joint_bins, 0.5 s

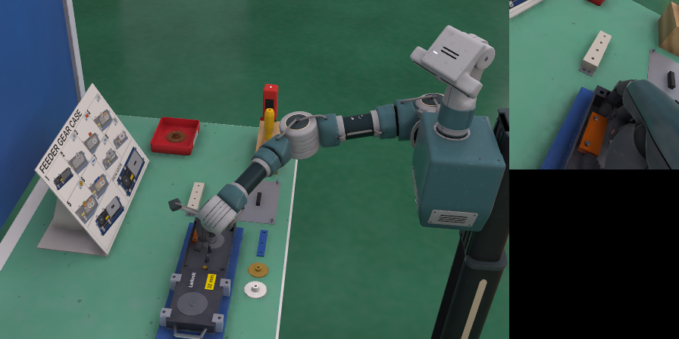R joints 80 -3 -98 55 -124 104 -25, 638 25 27, 27 0 -96, -2 -100 0, 30, tips 15 16 108, 16 78 108, 6 45 63, -10 43 56, -22 42 51. Torso joints 690. Base. Camera 400 1291 1236, 6 -79 -60, -99 -10 3

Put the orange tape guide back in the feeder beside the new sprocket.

132 130 130 132 130 132 128 83 128 128 128 127 127 129 128 128 129 128 127 129 128 128 128 128 128 128 128
